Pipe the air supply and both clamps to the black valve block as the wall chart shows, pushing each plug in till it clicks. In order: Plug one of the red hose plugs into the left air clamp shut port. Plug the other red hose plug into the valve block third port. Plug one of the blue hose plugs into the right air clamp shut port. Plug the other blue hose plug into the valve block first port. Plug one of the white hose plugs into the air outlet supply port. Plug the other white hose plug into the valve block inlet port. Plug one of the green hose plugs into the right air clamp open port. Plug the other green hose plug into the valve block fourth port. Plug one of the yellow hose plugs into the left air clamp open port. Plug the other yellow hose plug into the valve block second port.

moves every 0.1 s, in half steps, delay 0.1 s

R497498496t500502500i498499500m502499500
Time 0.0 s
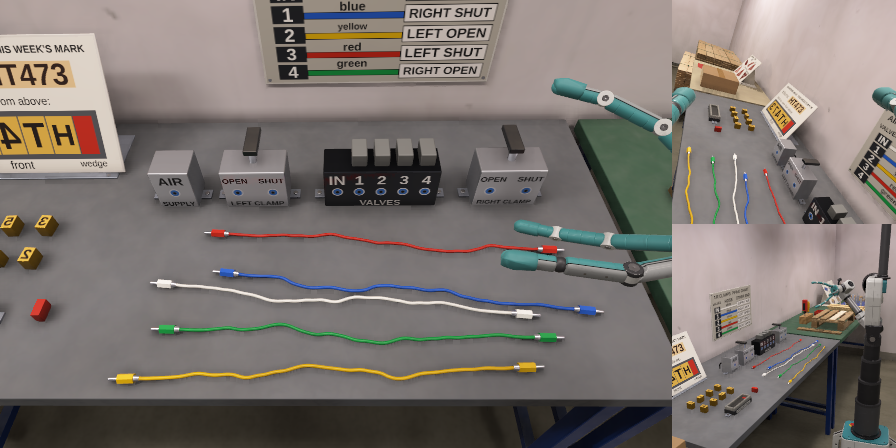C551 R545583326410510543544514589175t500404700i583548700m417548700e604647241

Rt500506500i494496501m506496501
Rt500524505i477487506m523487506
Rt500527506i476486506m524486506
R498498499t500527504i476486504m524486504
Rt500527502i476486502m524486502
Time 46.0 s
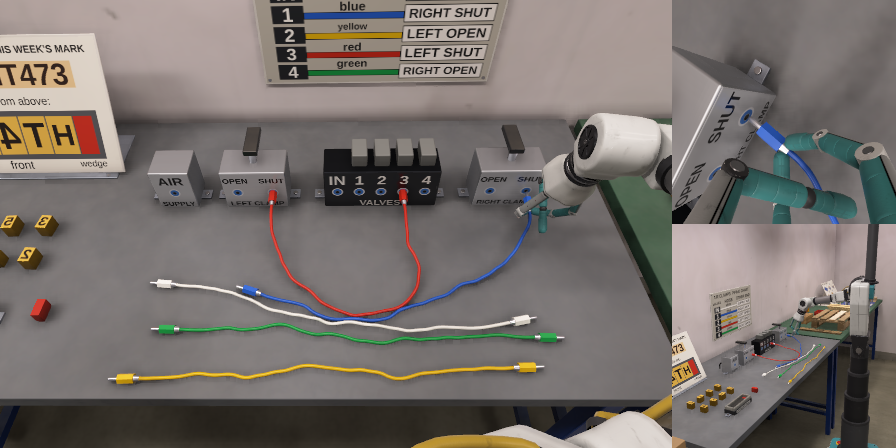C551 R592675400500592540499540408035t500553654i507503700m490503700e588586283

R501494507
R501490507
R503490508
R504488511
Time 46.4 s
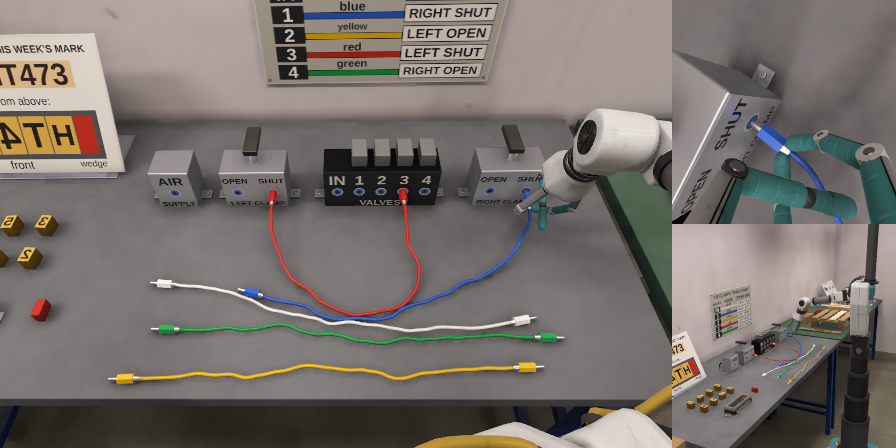C551 R592675401500592540499540408036t500553654i507505700m490504700e587587285

R501488516
R498488523
R495488529
R496486533
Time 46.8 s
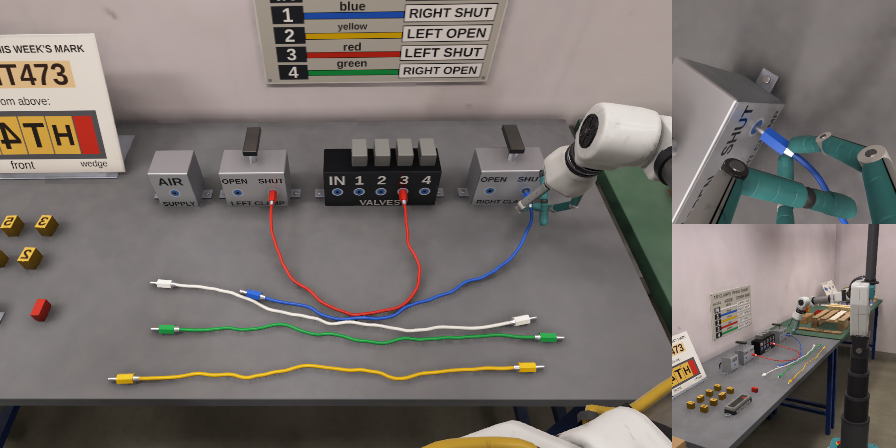C551 R593674403500592540499540408039t500553654i507509700m489509701e586588287

R494488532
R496486533
R495488535i489487495m512488495
R495488535i489486495m512487495
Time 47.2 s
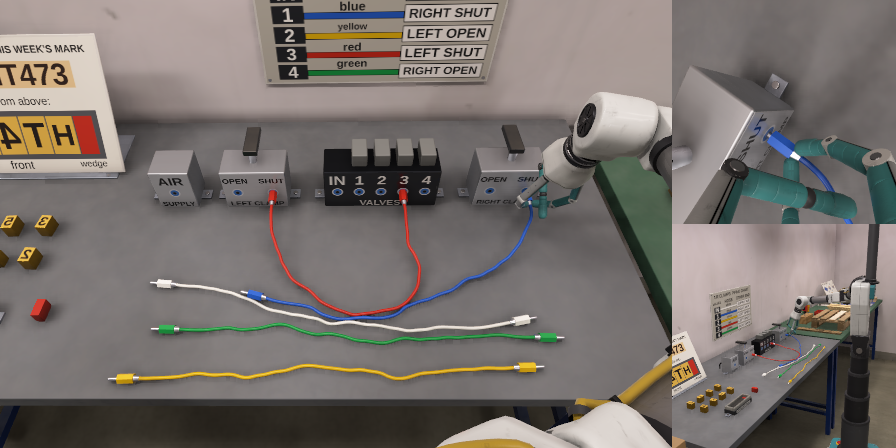C551 R593673406500592539499539408045t500553654i507514701m489514702e583589290

R494490532
R494494522
R494500504504500500500
R495506487
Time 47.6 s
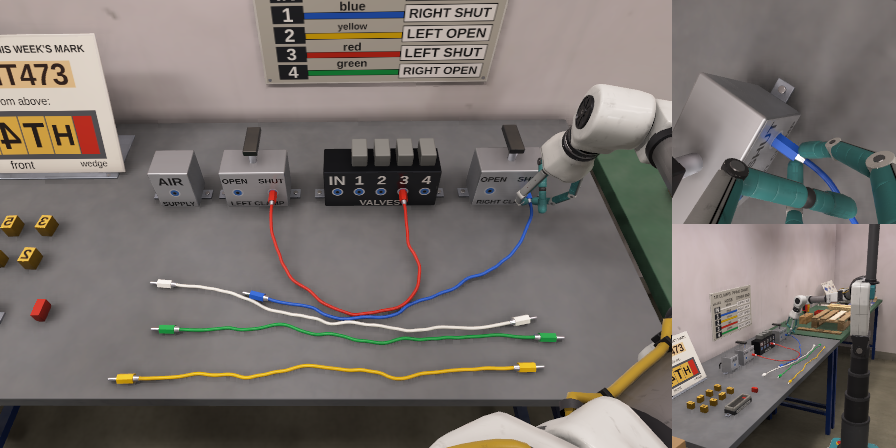C551 R593672408501592538499538408050t500553654i507519701m489519701e581589293

R496510476
R497510472
R497506474
R498504477i488496496m512496496
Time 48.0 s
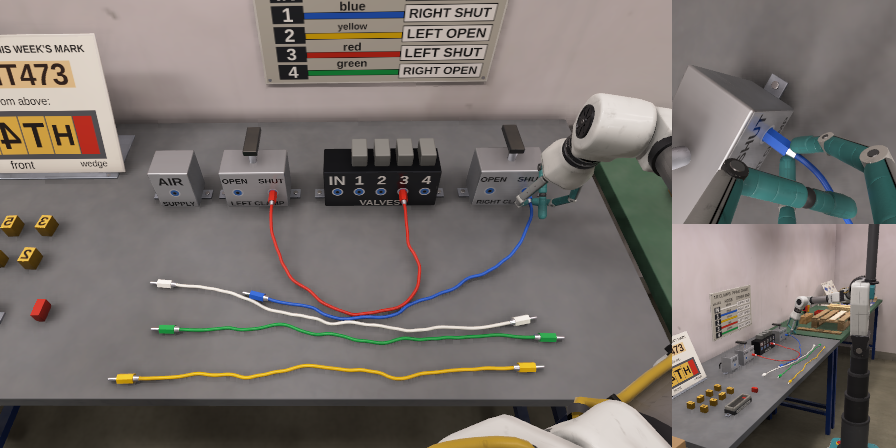C551 R593673405501592539499539408038t500553654i507508700m490508700e584588289

Ri488500497m511501497
Ri489503497m511503497
hold
hold
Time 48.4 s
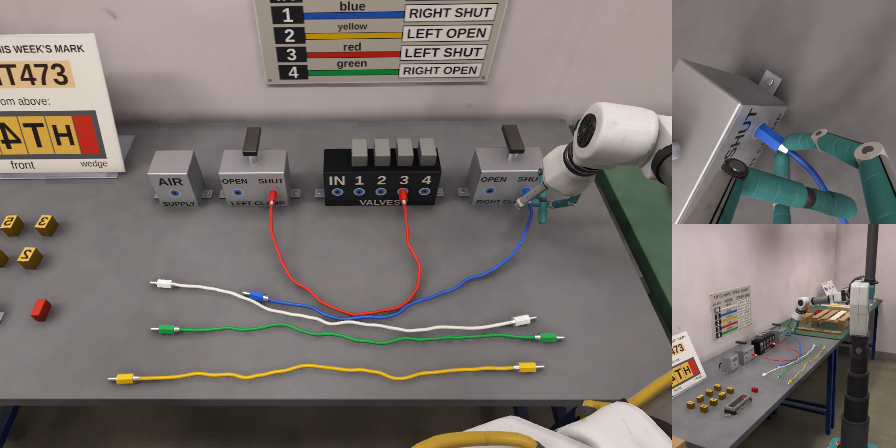C551 R593674404500592540499540408034t500553654i507502700m490503700e586588287

Ri510506500m493504500
Ri511506499m489506500
Ri512505499m486506500
Ri504502500m497502500
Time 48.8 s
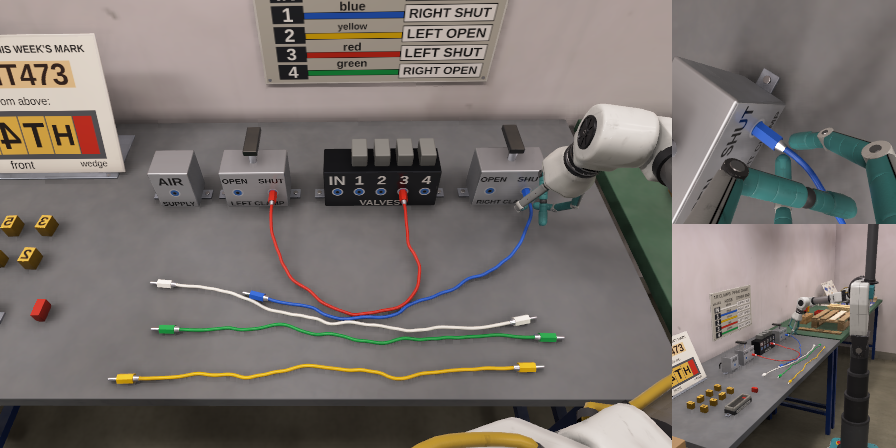C551 R593674403500592540499540408044t500553654i514507699m485507700e586587286

Ri497500501m505499500
Ri495499501m508498500
hold
hold
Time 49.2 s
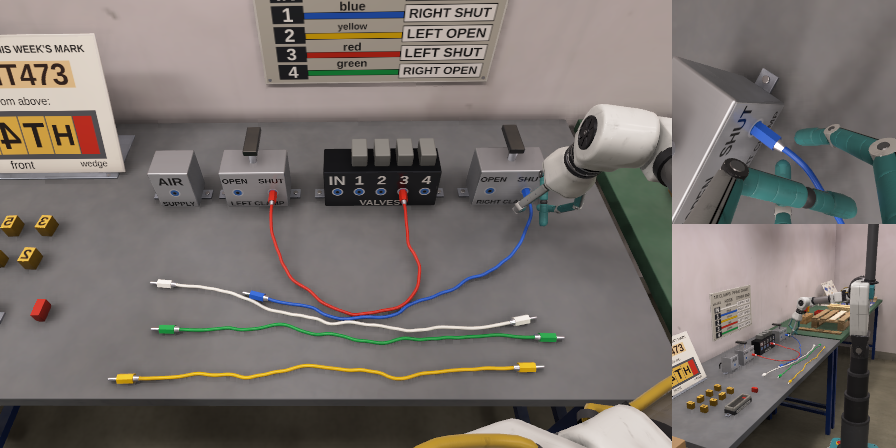C551 R593674403500592540499540408046t500553654i515508700m484508700e586587286

hold
R497476496500496500500
R497454492500490500500
R493434486500476500500
